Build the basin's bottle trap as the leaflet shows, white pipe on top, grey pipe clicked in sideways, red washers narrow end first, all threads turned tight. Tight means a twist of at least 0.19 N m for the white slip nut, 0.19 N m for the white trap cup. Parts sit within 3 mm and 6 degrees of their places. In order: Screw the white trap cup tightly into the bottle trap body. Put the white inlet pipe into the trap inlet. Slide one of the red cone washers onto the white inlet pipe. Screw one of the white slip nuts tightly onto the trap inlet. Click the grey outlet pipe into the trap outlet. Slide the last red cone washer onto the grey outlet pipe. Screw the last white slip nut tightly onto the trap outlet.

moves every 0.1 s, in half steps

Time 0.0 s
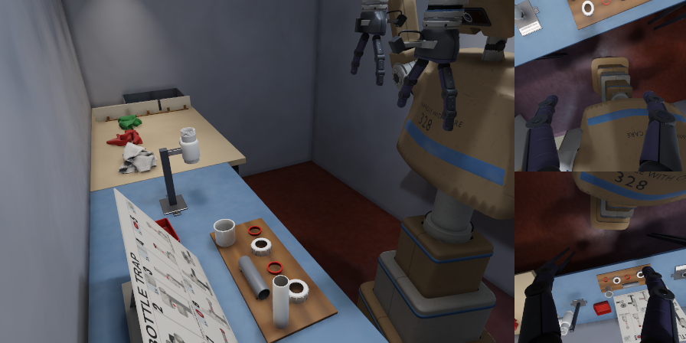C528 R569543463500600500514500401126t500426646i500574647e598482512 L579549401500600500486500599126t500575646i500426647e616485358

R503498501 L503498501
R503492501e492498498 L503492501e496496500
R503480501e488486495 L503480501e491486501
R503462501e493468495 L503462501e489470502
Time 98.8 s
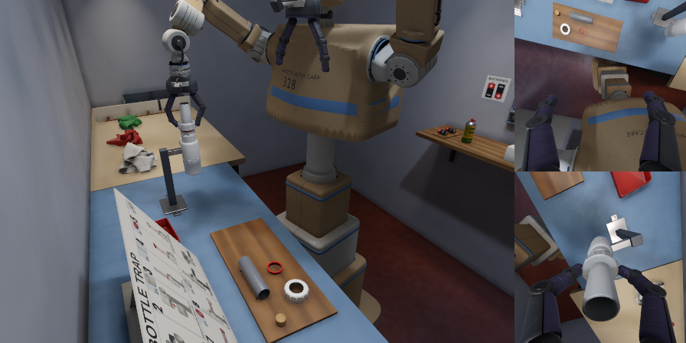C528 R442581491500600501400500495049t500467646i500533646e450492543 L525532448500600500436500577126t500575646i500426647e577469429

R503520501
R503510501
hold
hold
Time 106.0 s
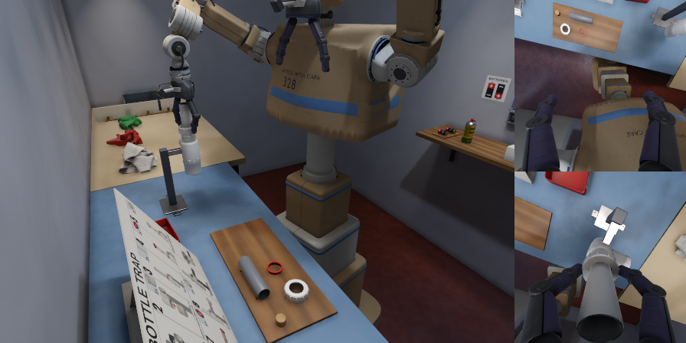C528 R442584491500600500437500577049t500467646i500533646e446496543 L525532448500600500436500577126t500575646i500426647e577469429

R501498502501622502500
R501498502501620502500e494512497
R502498503501622502500e499502498
R502498503500624500500
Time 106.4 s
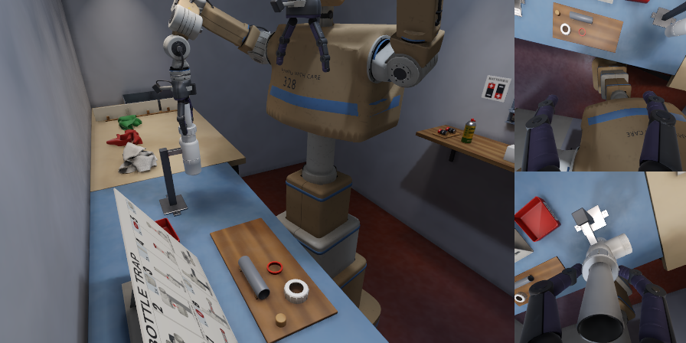C528 R442584491500600500516500599049t500467646i500532646e445499543 L525532448500600500436500577126t500575646i500426647e577469429

R502498503500622500500e502498496
R502498503500620500500
R502498503501620502500e502500496
R502498503500624500500e501500497
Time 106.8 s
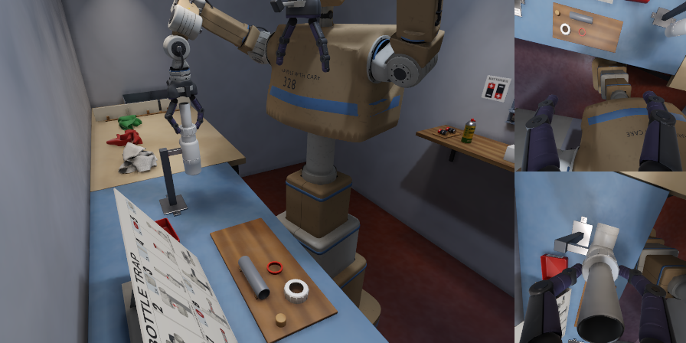C528 R442584491500600500580500561049t500467646i500532646e445499543 L525532448500600500436500577126t500575646i500426647e577469429

R502498503500620500500
R502498503500620500500e501500497
R503498505500620500500
R503498505500622500500e503496498
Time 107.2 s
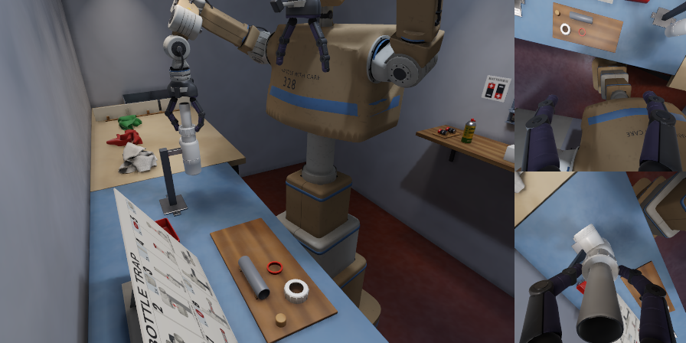C528 R442585491500600500596500471049t500467646i500532646e445499543 L525532448500600500436500577126t500575646i500426647e577469429

R503498505500622500500
R505498504500624500500e501500495
R505498504500624500500e501500495
R504498502500622500500
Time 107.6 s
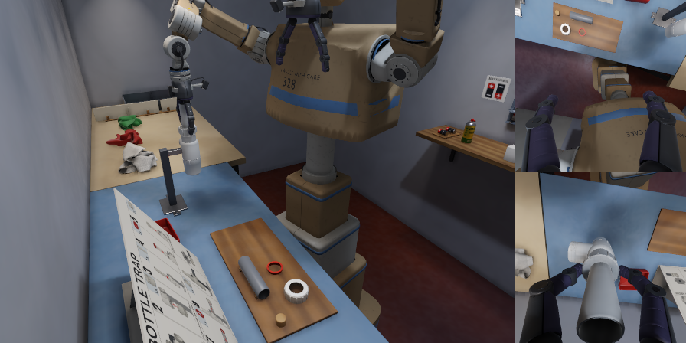C528 R441585491500600500550500413049t500467646i500533646e445499543 L525532448500600500436500577126t500575646i500426647e577469429

R504498502500622500500e502500496
R504498502500622500500
R504498502500622500500e501500497
R504498502500616500500t500515496i500476494e501498497
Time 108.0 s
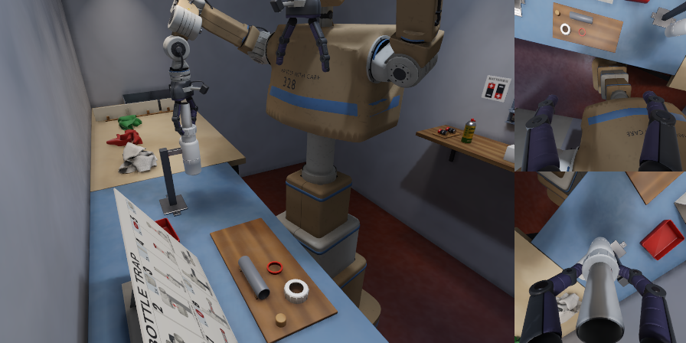C528 R441585491500600500466500406049t500467646i500533646e444500543 L525532448500600500436500577126t500575646i500426647e577469429

R504498502500578500500t500505499i500492499
Rt500499500i500501500
R504498502500480500500t500497500i500503500
R503498501500436500500t500495500i500504500
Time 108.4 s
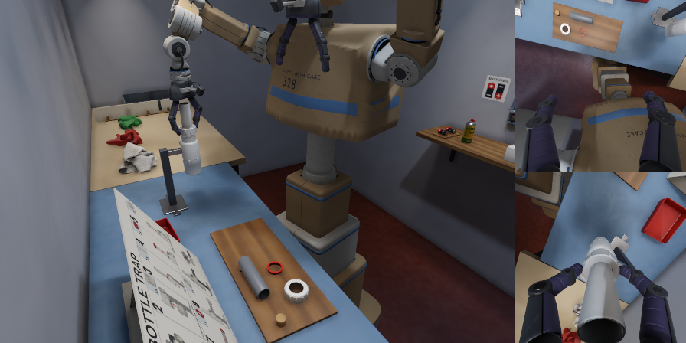C528 R442585491500600500445500416055t500465646i500536647e445499543 L525532448500600500436500577126t500575646i500426647e577469429

R503498501500406500500t500495500i500504500e510486497
R503498501500390500500
R503496501500384500500
R503496501500384500500e513484495
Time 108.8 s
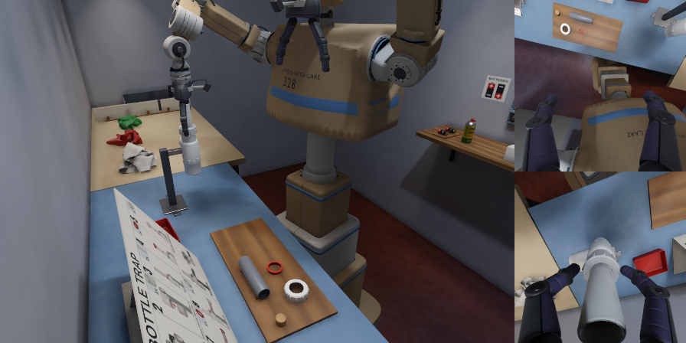C528 R442585491500600500519500402062t500461646i500539647e446496543 L525532448500600500436500577126t500575646i500426647e577469429

R503496501500382500500
R503498501500382500500e504498495
R503498501500384500500
R503498501500382500500e498506497
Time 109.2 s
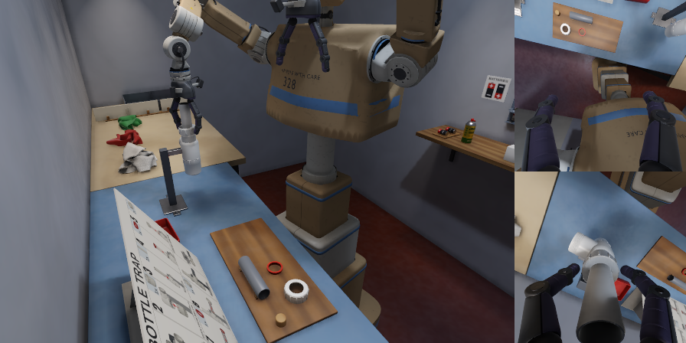C528 R442585491500600500579500439062t500461646i500539647e448495543 L525532448500600500436500577126t500575646i500426647e577469429

R503496501500384500500
R503498501500382500500e498504497
R504496502501384502500
R504498502501382502500e500502496
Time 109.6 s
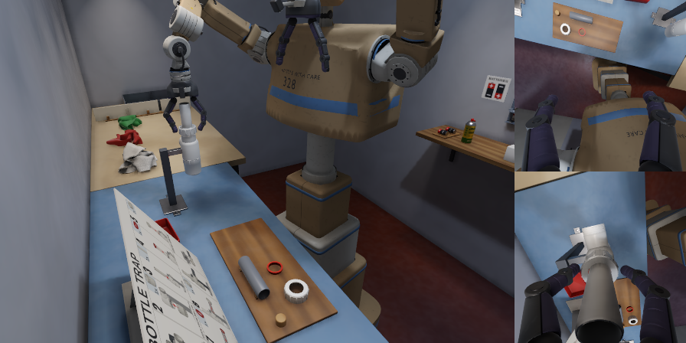C528 R442585491500600500596500527062t500461646i500539647e448494543 L525532448500600500436500577126t500575646i500426647e577469429

R503496501500384500500
R503498501500384500500e496506498
R501496502500382500500
R501498502500384500500e500502496
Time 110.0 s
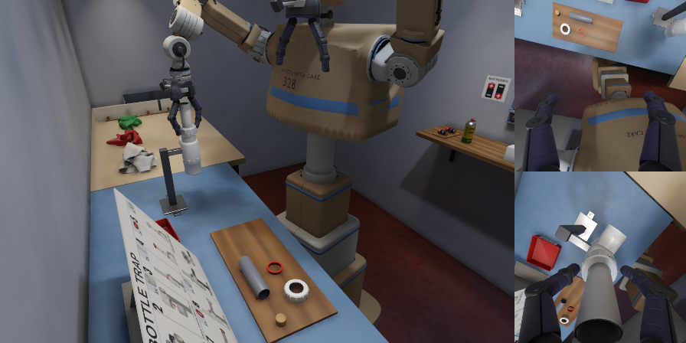C528 R442585491500600500545500589062t500461646i500539647e448494543 L525532448500600500436500577126t500575646i500426647e577469429

R503496501500382500500e500504496
R503498501500384500500
R503498501501384502500e500504496
R503498501501382502500
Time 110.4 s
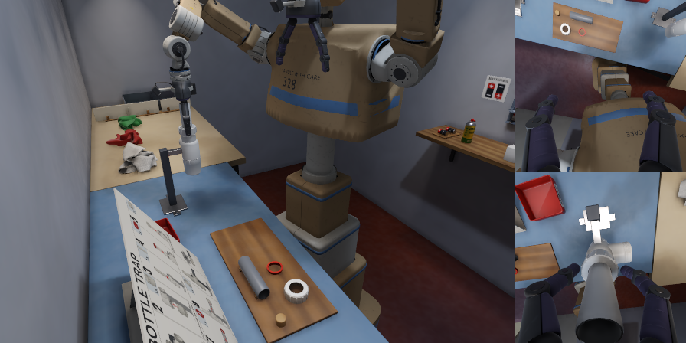C528 R442585491500600500466500594062t500461646i500539647e448494543 L525532448500600500436500577126t500575646i500426647e577469429

R504498502500384500500e496506498
R501496502500382500500
R503498501500382500500e499504498
R503498501500388500500t500505500i500494500
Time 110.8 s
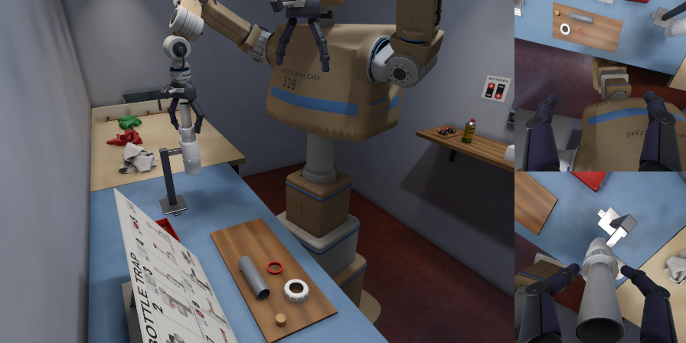C528 R442585491499600500412499548062t500461646i500539647e448494543 L525532448500600500436500577126t500575646i500426647e577469429

R504498502500424500500i500490500
R503496501500460500500t500505500i500495500
R503496501500486500500t500504500i500499500
Ri500494499
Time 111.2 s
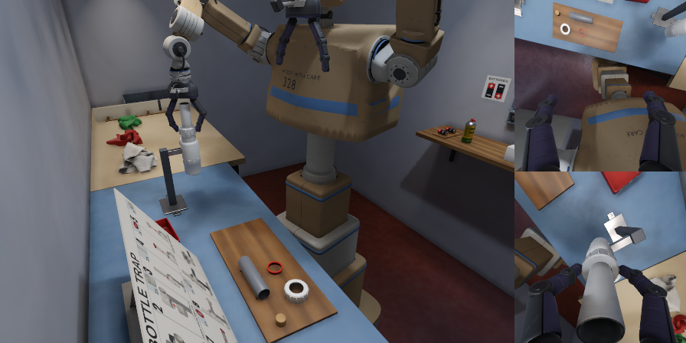C528 R442585491500600500401500513053t500465646i500535647e449494543 L525532448500600500436500577126t500575646i500426647e577469429

Rt500510498i500481496
Rt500518495i500471491
R503498501500506500500t500520495i500469490
R503498501500534500500t500521495i500469490
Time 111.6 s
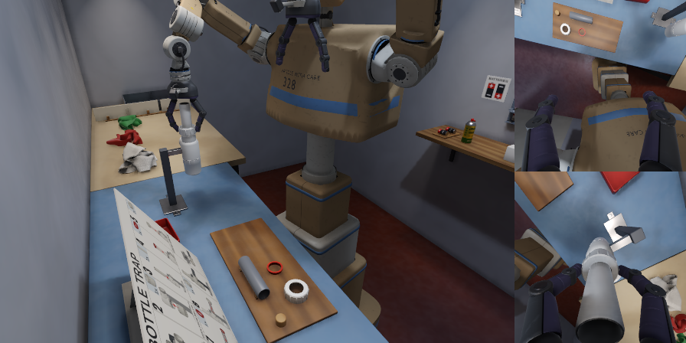C528 R442585491500600500401500515049t500467646i500532646e449494543 L525532448500600500436500577126t500575646i500426647e577469429

R503496501500568500500
R503496501500598500500
R503498501500612500500
R503498501500618500500
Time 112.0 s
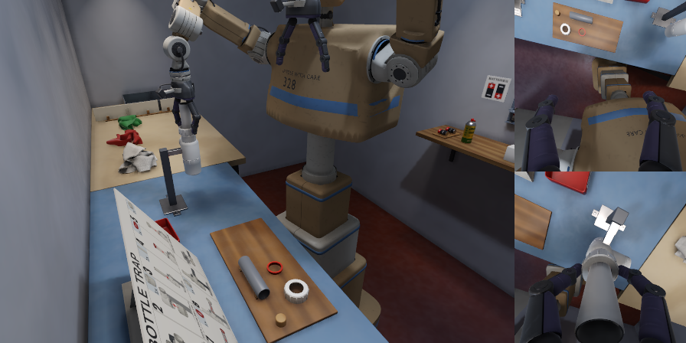C528 R442585491500600500434500576049t500467646i500532646e446497543 L525532448500600500436500577126t500575646i500426647e577469429

R503498501500618500500
R503498501501618502500
R501496502501618502500e498502497
R501498502500618500500
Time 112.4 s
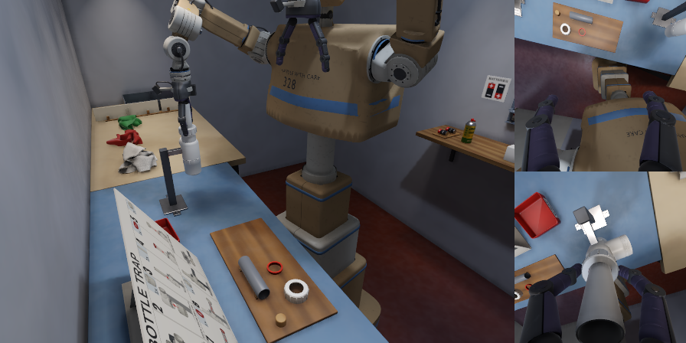C528 R442585491500600500501500600049t500467646i500532646e444500543 L525532448500600500436500577126t500575646i500426647e577469429

R501498502498618501500e502498499
R502498503500618500500
R502498503501616502500e501500495
R502498503500618500500e504496495
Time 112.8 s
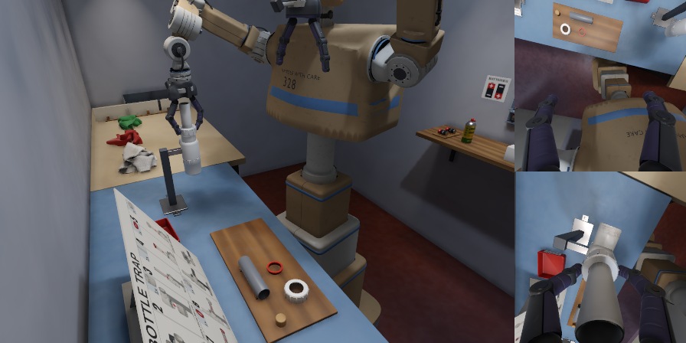C528 R442585491500600500581500559049t500467646i500532646e444500543 L525532448500600500436500577126t500575646i500426647e577469429

R502498503500618500500
R502498503500618500500e502498496
R502498503500620500500
R502498503500618500500e500502496
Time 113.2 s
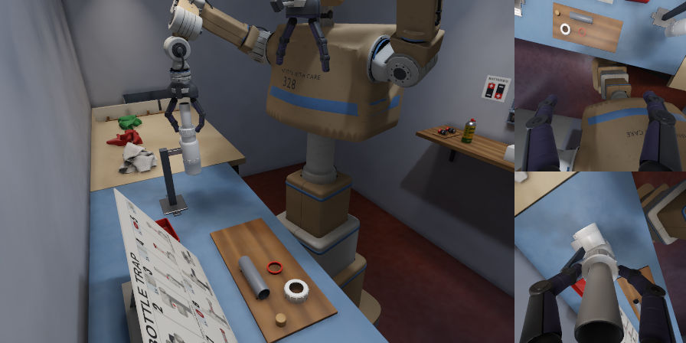C528 R442585491500600500598500480049t500466646i500532646e444499543 L525532448500600500436500577126t500575646i500426647e577469429

R503498505500620500500e501500497
R503498505500620500500
R503498505500618500500e502498496
R503498505500618500500
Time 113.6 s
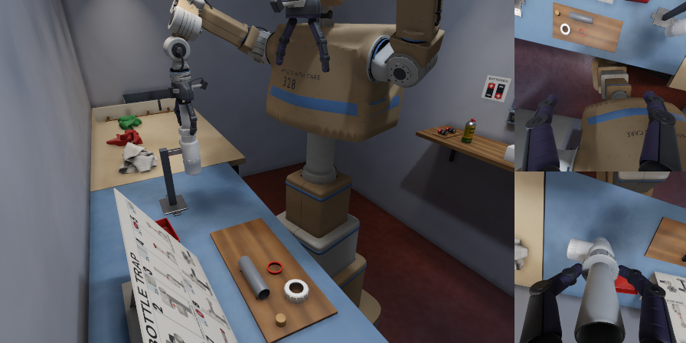C528 R441585491499600500552500414049t500467646i500532646e444500543 L525532448500600500436500577126t500575646i500426647e577469429

R505498504500620500500e501502495
R505498504499620498500e501500497
R505498504499618498500
R505498504500620500500e502500496
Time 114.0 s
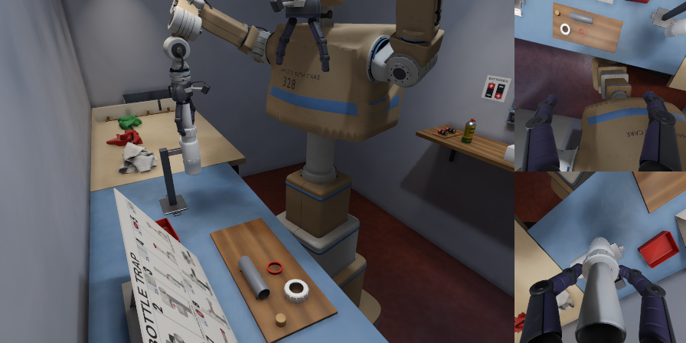C528 R441585491500600500471500404049t500467646i500532647e444500543 L525532448500600500436500577126t500575646i500426647e577469429

R504498502500610500500
R504498502500574500500
R502498503500534500500
hold
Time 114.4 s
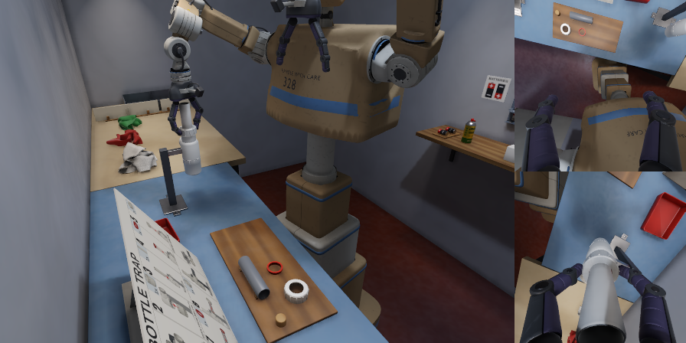C528 R442585491500600500435500424049t500467646i500533647e444500543 L525532448500600500436500577126t500575646i500426647e577469429

hold
R502496503t500515496i500476494
R502494503t500505499i500492499
R502486503t500499500i500501500e505490497
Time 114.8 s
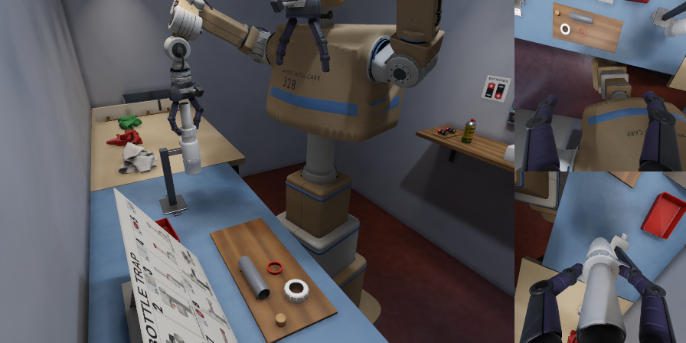C528 R442585491500600500434500424051t500467646i500534647e444500543 L525532448500600500436500577126t500575646i500426647e577469429

R504478502t500497500i500503500e510484497
R512472493t500495500i500504500
R524474481t500492500i500507499
R547482461500496500500t500494500i500505500
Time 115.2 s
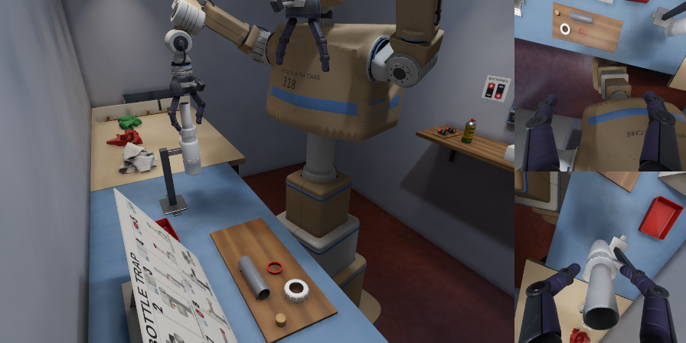C528 R444580489499600500434500425063t500460646i500540647e446497542 L525532448500600500436500577126t500575646i500426647e577469429

R567494444500488500500t500505500i500495500
R584510434500462500500t500505500i500495500
R590522431500434500500t500505500i500495500e543504424
R592534432500410500500t500501500e551506421
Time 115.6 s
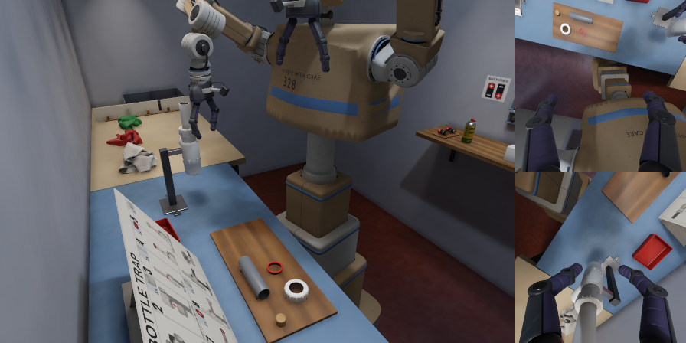C528 R461583475499600500461500408055t500465646i500536647e453497529 L525532448500600500436500577126t500575646i500426647e577469429

R590540436499396498500t500507499i500491498e553512425
R569548452496394498500t500503500i500497500e533520446
R544556472492398498500t500508499i500489498e512522470
R518566492487400498500t500499501i500501501
